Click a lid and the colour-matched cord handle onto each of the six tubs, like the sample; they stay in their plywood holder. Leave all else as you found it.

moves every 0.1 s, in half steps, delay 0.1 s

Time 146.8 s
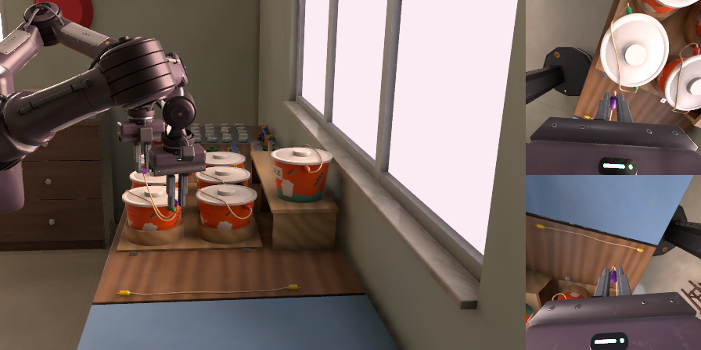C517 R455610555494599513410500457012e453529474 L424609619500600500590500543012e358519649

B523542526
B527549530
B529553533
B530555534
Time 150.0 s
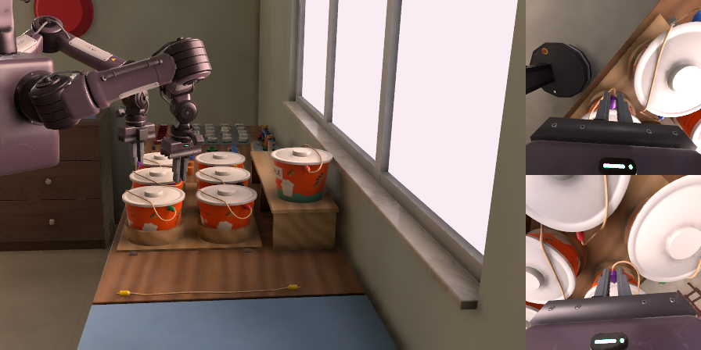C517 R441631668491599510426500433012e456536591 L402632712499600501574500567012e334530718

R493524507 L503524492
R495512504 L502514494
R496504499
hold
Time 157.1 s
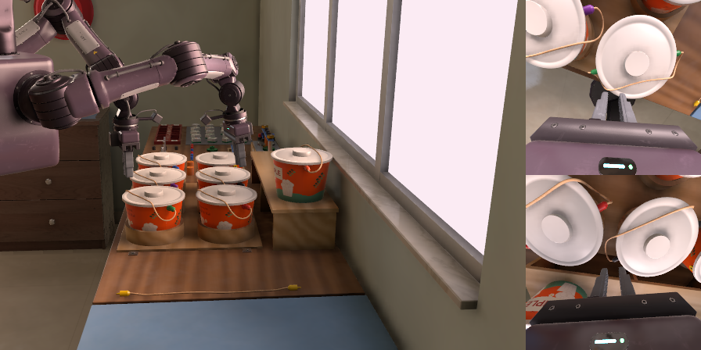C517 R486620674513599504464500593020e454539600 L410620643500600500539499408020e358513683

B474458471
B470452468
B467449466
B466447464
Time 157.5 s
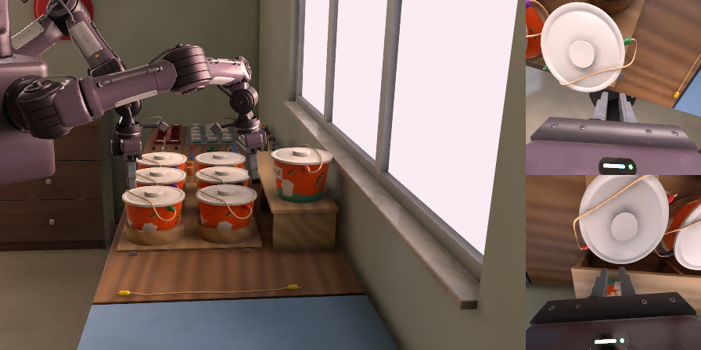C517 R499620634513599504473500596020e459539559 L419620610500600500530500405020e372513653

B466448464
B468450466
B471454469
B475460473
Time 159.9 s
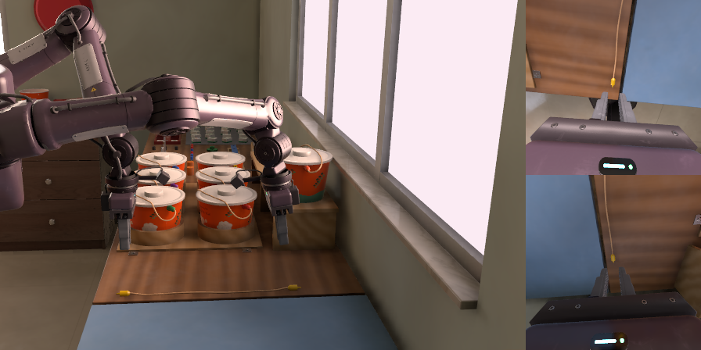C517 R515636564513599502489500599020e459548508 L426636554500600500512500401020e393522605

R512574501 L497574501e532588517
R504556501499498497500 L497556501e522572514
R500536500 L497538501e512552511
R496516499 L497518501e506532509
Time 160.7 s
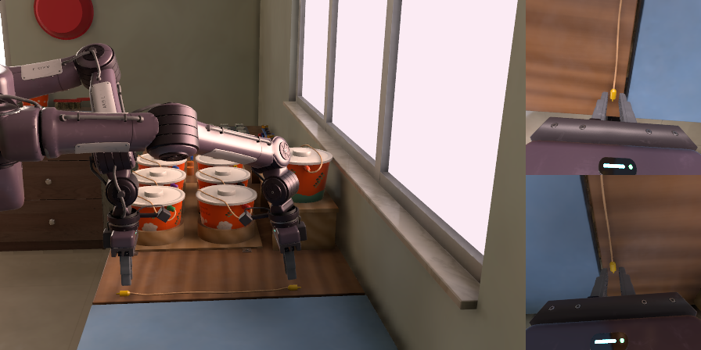C517 R519655564514599501488500599020e458560514 L426656554500600500511500401020e400542608

R497514498500502500500 L497514501502502501500
R497528498 L498528499e508532496
R495532497 L498532499e507542504
R497528498 L497530501e505538503
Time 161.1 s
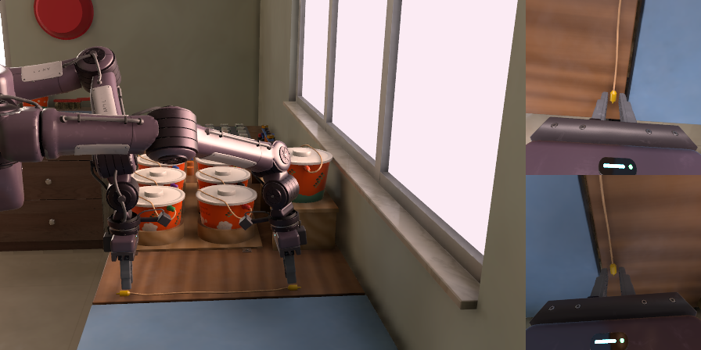C517 R519659564514599501489500599020e457563516 L426659554500600500510500401020e401545608

R496518499 L497518501e502524504
L497506501e500516507
R494500498 Le500518507
L497500501
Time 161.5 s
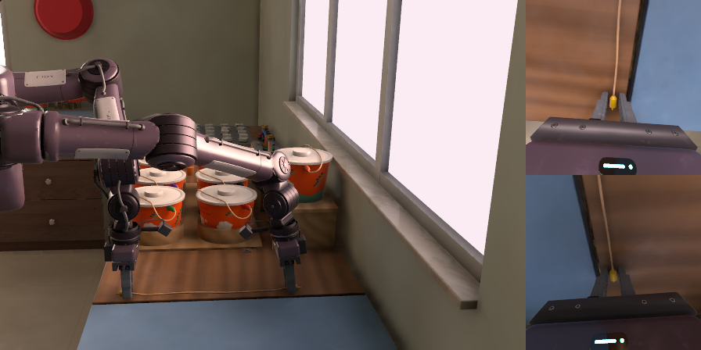C517 R519663564514599501489500599020e457565517 L426663554500600500510500401020e402552609

hold
L497500501
R497498498500500500488 L497498501500500500488
hold
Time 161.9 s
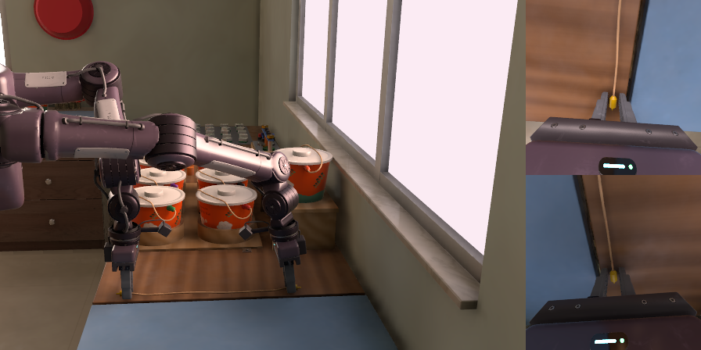C517 R519663564514599501489500599020e457565517 L426664554500600500510500401020e402552609

hold
hold
hold
hold
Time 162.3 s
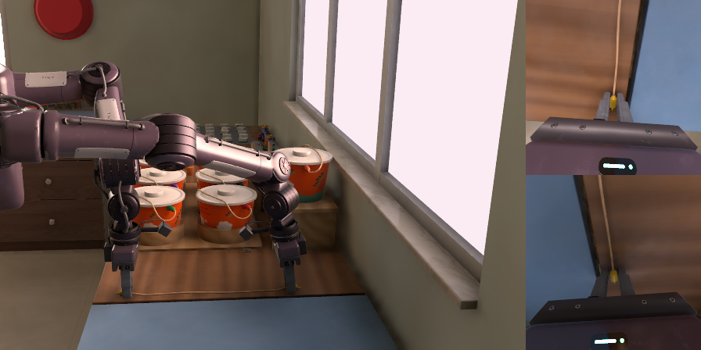C517 R519664564514599502489500599013e457566517 L426664554499600500510501401012e402552609

hold
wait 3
R494496498
hold
hold
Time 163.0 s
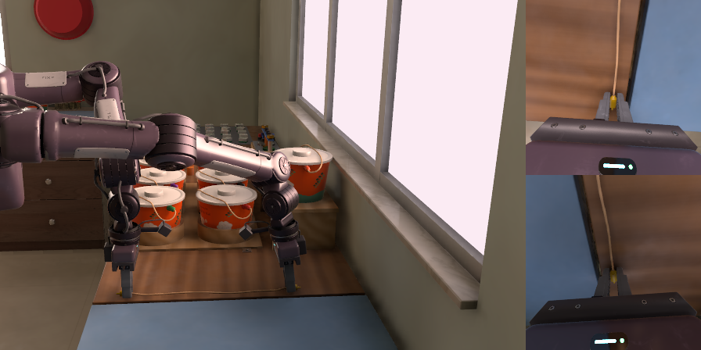C517 R519663564514599502489500599012e457565517 L426664554499600500510501401012e402552609

hold
R491480499 L499482502
R488460499500498500500 L504460505500496500500
R486438500500486500500 L509438516500486500500
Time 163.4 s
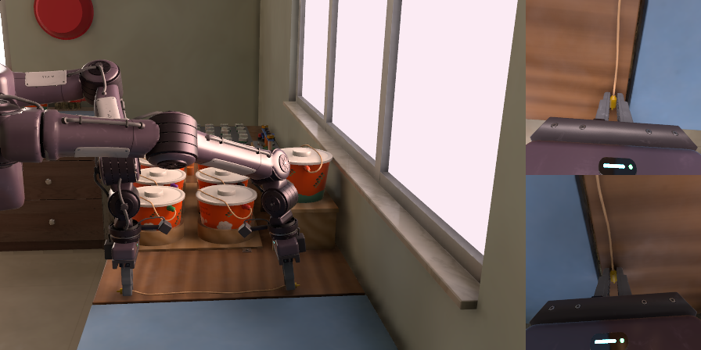C517 R518659564514599502488500599012e458562514 L427660554500600500511500401012e401550611

R479424503500472500500 L513424531500474500500
R478414504500460500500 L516416549500460500500
R476414508500450500500 L517416562500448500500
R476414508500444500500 L519416565500444500500
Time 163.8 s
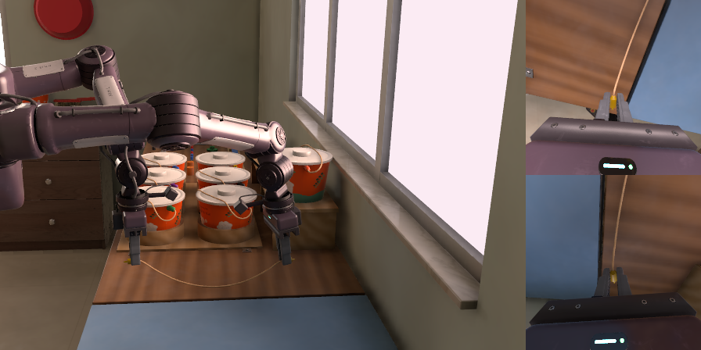C517 R515644564513599505465500594012e459553507 L430644562500600500534500406012e398543618

R476418508499442502500 L521418567500442500500e465456542
R474424509499440502500 L521426569500438500500e463452533
R474434507500438500500 L521436574500436500500e464454529
R476446508500436500500 L519446575500436500500e466462526
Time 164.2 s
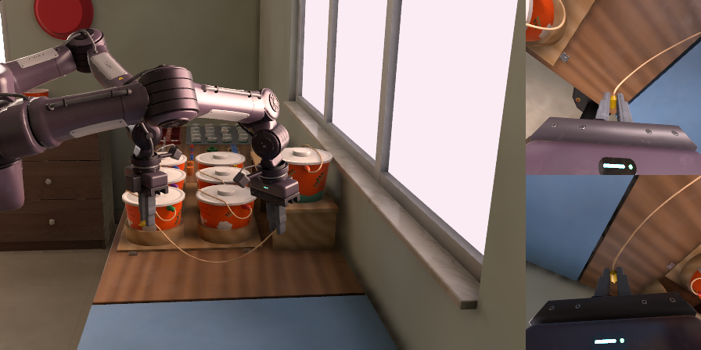C517 R510627566509599510427500569012e458542502 L435627577500600500573500431012e390534628

R474454509500434500500 L521456574500436500500e470476523
R474464509500434500500 L519466575500436500500e474478517
R477470509500436500500 L519472575500436500500e478484514
R476476508500436500500 L519476573500436500500e484494516
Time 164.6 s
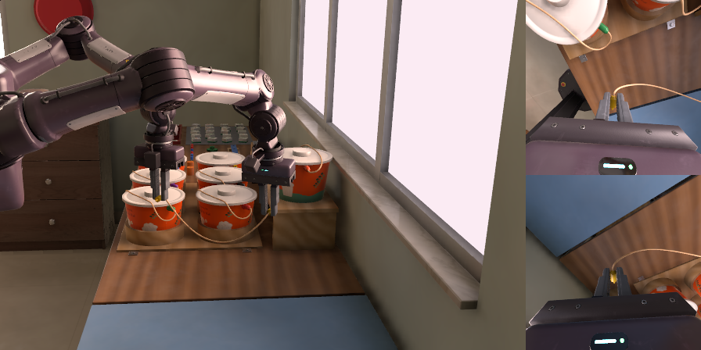C517 R505618568503599514403500525012e457535500 L441618594500600500597500475012e382527634

R474478509500436500500 L516480573500436500500e486492510
R476478508500436500500 L518480574500436500500e488492507
R477480506498436499500 L518480574500436500500e493504510
R477480506500436500500e492492526 L517480572500436500500e498500503
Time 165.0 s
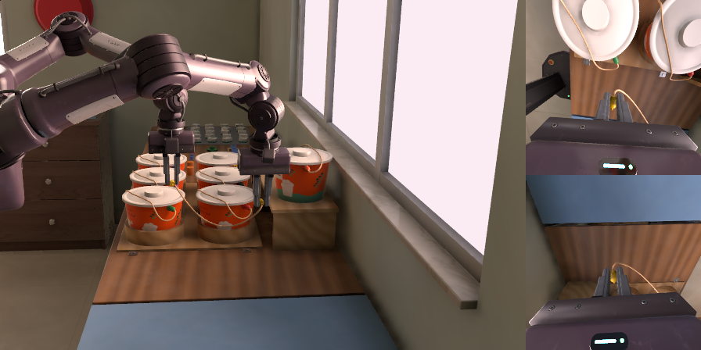C517 R500613570496599514403500476012e454530502 L445614610500600499597500524012e378524637

R477482506500438500500 L517482569501438498500e499494497
R481484504500450500500 L514484558503450499500e503498495
R486486503500464500500 L509488540500464500500
R492492502500480500500 L502494518500482500500
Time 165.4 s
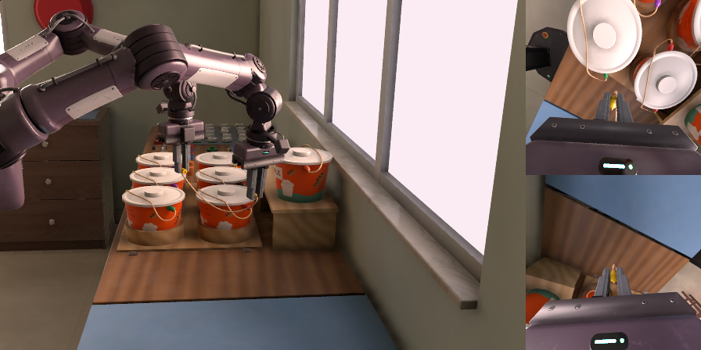C517 R496609572491599511423500436012e452526507 L449610625500600499577500564012e376524639

L498498506
hold
hold
hold
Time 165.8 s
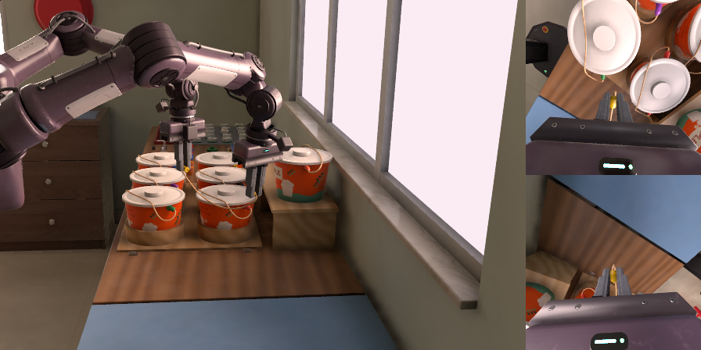C517 R496609572491599510425500434012e452525507 L450610626500600499575500566012e376524639

hold
R496500499 L497498498
R497502498
R498500499 L497498498
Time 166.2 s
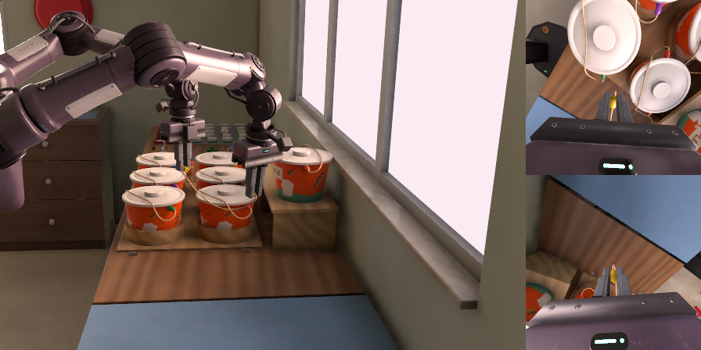C517 R496609572491599510425500434012e452525507 L450610626500600499576500565012e376524639

hold
hold
hold
B501502500
B503506500
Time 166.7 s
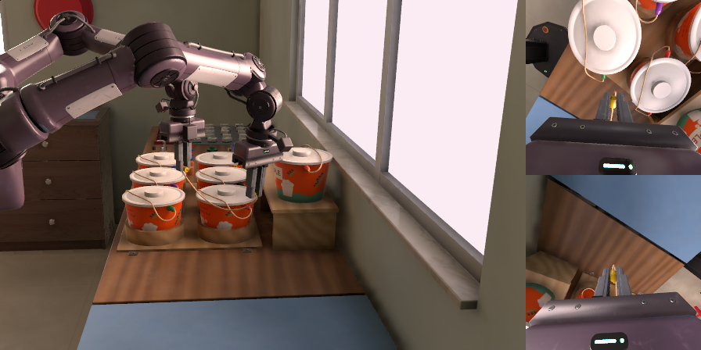C517 R496609572491599510424500434012e452526508 L449610625500600500576500565012e376524639

L497500501 B506513500
B509521500
B511528500
B514535500
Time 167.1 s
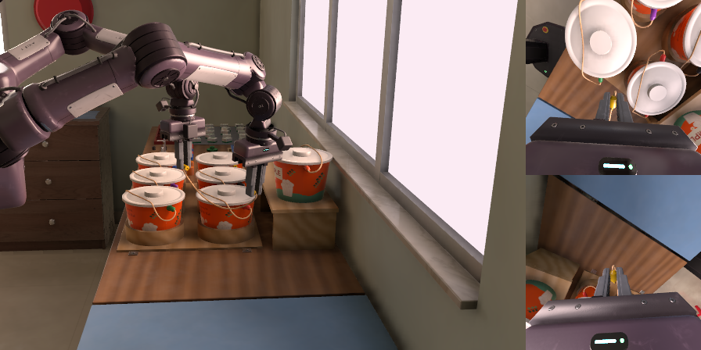C517 R496609578491599511424500434012e451526517 L449610632500600500576500565012e375524648

R494498501 B517540500
B520545500
B522550500
B523554500
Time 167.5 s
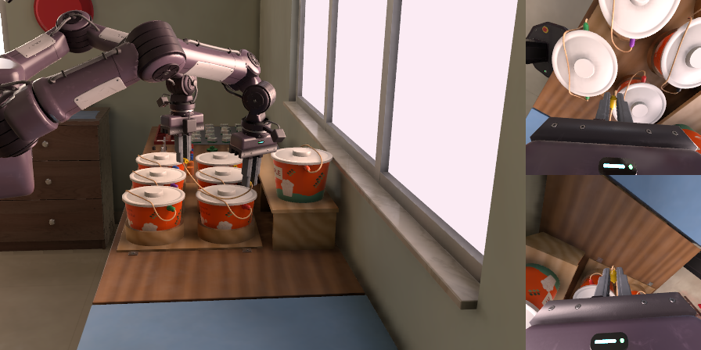C517 R493609596491599510424500434012e449526532 L446610650500600500576500565012e374524663

B524558500
B526561500
B527563500
B527564500
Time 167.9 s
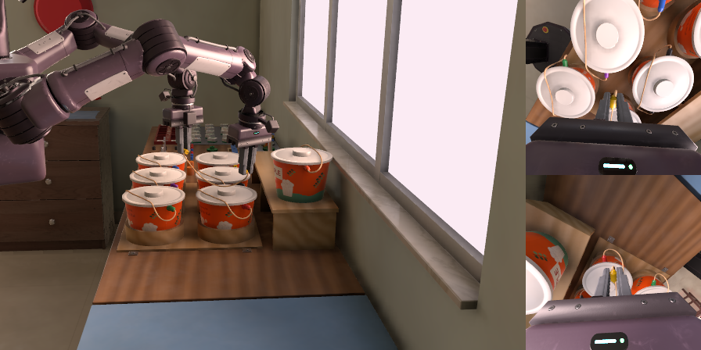C517 R489609627491599510424500435012e445526567 L443610681500600500576500565012e369524698

B527564500
B527564500
B527563500
B526561500
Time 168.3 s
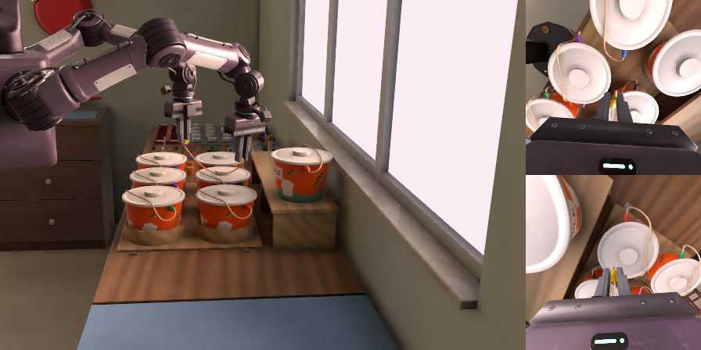C517 R486610654491599510424500434012e442526590 L439610708500600499576500565012e366524721

B525558500
B524555500
B522551500
B519546500
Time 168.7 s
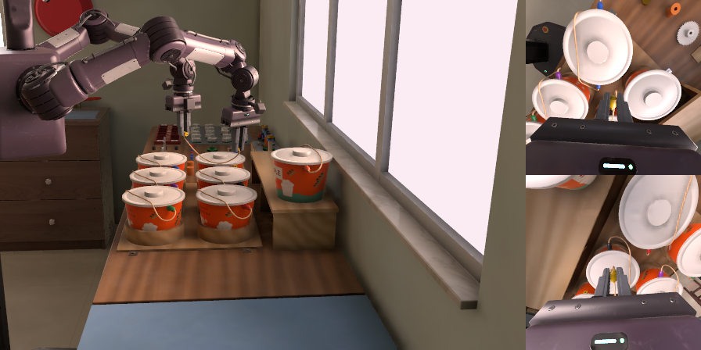C517 R483609683491599510424500434012e438525618 L436610737500600499576500565012e363524750

B517541500
B515535500
B513529500
B510522500
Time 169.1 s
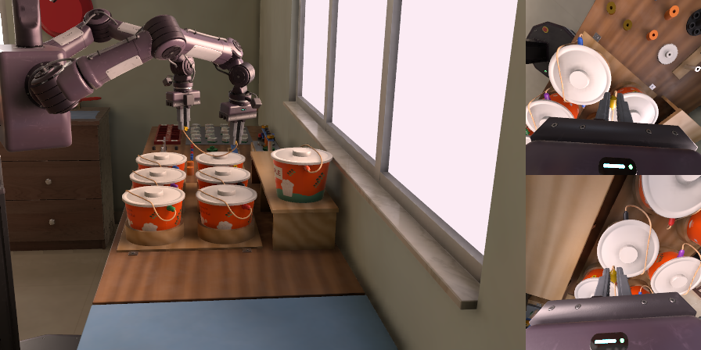C517 R480609705491599510424500434012e435525641 L433610759500600499576500565012e360524773

B506515500
B503508500
hold
hold
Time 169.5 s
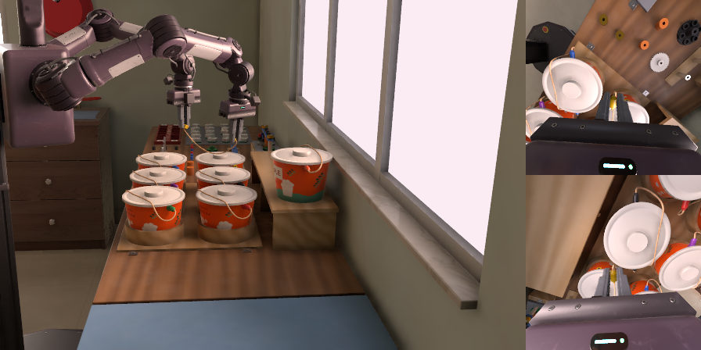C517 R479610711491599510424499434012e435525646 L432610765500600499576500565012e359524778

hold
hold
hold
hold
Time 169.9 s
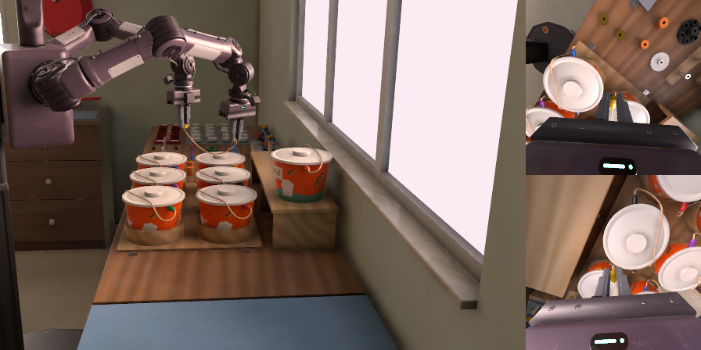C517 R479609710491599510424500435012e435526646 L433610764500600500576500565012e360524777

hold
hold
hold
hold
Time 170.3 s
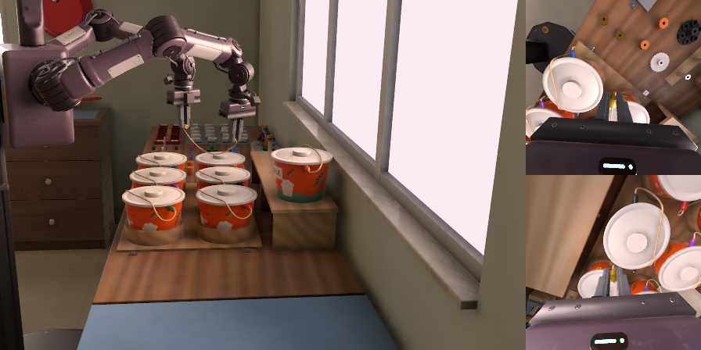C517 R479609710491599510424500434012e435526646 L433610764500600499576500565012e360524778

hold
hold
hold
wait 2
R496514502 L502514497
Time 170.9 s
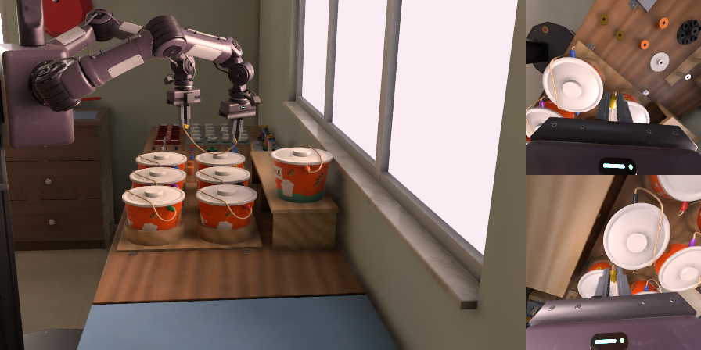C517 R479609710491599510424500435012e435526646 L433610764500600499576500565012e360524778

R497532508498498499500 L506532494
R499550516e513544528 L513550494500498500500
R503560524499498497500 L523560498
R512556529 L533556505500498500500
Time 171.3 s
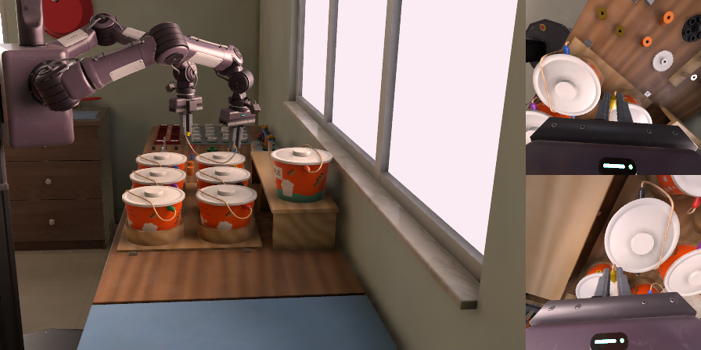C517 R480620714491599509425500433012e437533650 L436620763500600499575501566012e365530776

R519544537 L539544514
R521536538e488556579 L539536517501500498500
R517534535 L533534515
R507536522 L521536509
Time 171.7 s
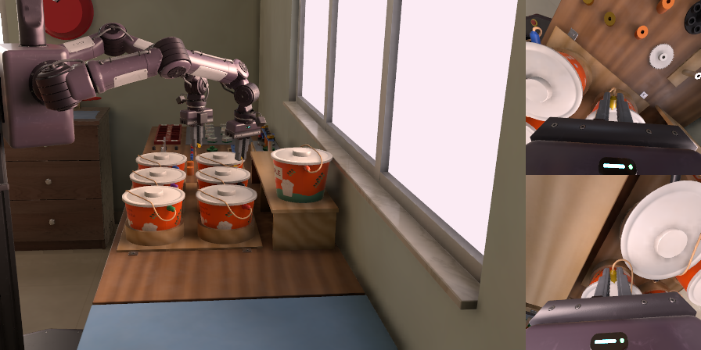C517 R484628721491599509426500433012e436540660 L444628766500600500575500566012e371536772

R499536509 L509536501
R493530503 L503530495
R491524503 L501524491
R492514502 L499514494
